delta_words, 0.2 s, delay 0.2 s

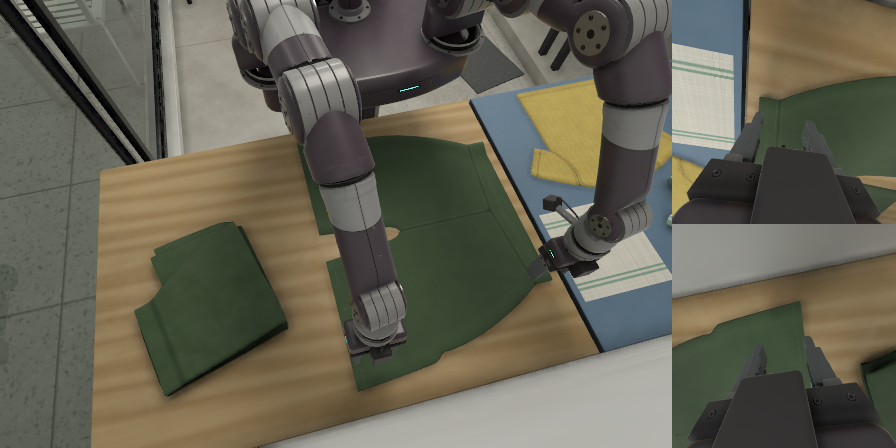R 62 749 113, 4 99 -14, -97 0 -24, 54. L 426 752 273, 0 100 -1, -97 0 -24, 57. Base. Camera 841, -1 89 45, 100 1 0

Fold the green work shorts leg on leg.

R right 15 down 40 near 35 tipnear 1 tipright 1 L right 8 down 39 near 3 tipaway 0 close 3 B500500500
